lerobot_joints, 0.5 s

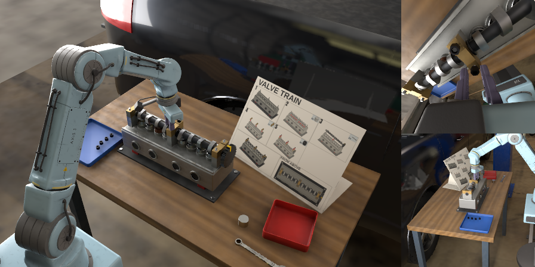R joints -13 30 -14 95 -9 65 5, 581 29 194, 1 0 -100, -45 -89 0, 21. Torso joints 493. Base. Camera -224 -666 1030, 63 44 -64, 57 -82 0
{"j1.pos": -13.2, "j2.pos": 30.0, "j3.pos": -14.3, "j4.pos": 95.4, "j5.pos": -9.1, "j6.pos": 64.6, "j7.pos": 5.2, "grip.pos": 29, "t1.pos": 493.2, "forward.pos": 0.0, "left.pos": 0.0, "turn_left.pos": 0.0}

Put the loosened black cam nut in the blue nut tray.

{"j1.pos": -24.2, "j2.pos": 33.6, "j3.pos": -32.6, "j4.pos": 94.0, "j5.pos": 1.4, "j6.pos": 68.2, "j7.pos": 57.0, "grip.pos": 28, "t1.pos": 493.0, "forward.pos": 0.0, "left.pos": -0.1, "turn_left.pos": 0.0}
